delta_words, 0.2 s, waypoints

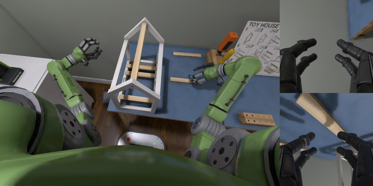R 336 570 401, -40 82 40, -70 0 -71, 44, tips 18 -30 147, 18 30 146, -18 30 146, -18 -30 147. L -262 489 559, 74 0 67, 0 100 0, 40, tips 18 28 146, 18 -28 146, -18 -28 147, -18 28 147. Base. Camera 640, 0 90 44, 100 0 0

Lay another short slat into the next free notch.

R right 3 near 4 ccw 16 close 1t500500500i500500500m500499500r500500500 L right 0 tipaway 0 open 1t500501500i500500500m500500500r500500500 B500500500
